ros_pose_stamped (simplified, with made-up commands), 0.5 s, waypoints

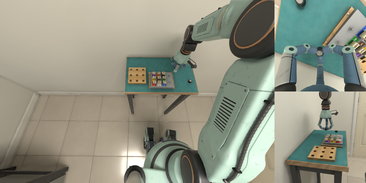R 495 3 855, 0 0 -100, -15 99 0, 16, tips 0 -17 132, 14 7 132, -13 8 132. Base. Camera 36 217 1429, 41 5 -91, 11 -99 0
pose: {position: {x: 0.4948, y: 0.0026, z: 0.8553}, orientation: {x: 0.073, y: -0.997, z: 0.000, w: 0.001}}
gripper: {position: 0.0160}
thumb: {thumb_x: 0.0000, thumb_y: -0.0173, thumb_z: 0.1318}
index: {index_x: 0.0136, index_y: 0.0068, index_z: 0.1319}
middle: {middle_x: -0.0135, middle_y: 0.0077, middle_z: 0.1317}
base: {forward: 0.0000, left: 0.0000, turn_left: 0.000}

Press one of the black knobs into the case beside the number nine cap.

pose: {position: {x: 0.4491, y: 0.0425, z: 0.8429}, orientation: {x: 0.073, y: -0.997, z: 0.000, w: 0.005}}
gripper: {position: 0.0013}
thumb: {thumb_x: 0.0000, thumb_y: -0.0098, thumb_z: 0.1266}
index: {index_x: 0.0029, index_y: 0.0018, index_z: 0.1240}
middle: {middle_x: -0.0034, middle_y: 0.0021, middle_z: 0.1247}
base: {forward: 0.0004, left: 0.0003, turn_left: 0.000}
